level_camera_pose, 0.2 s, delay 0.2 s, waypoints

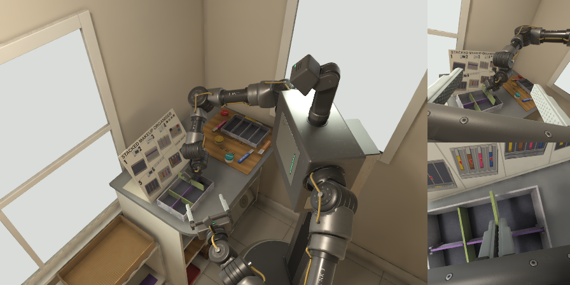R -132 1285 1050, -36 90 24, 56 0 83, 3. L -28 955 665, -29 7 95, 95 -8 30, 110. Base. Camera 1381, 0 70 71, 100 0 0
R467821512464590524556500583003 L493739416471507595595492530110 B500500500

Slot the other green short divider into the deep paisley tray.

R467826512464590524556500583000
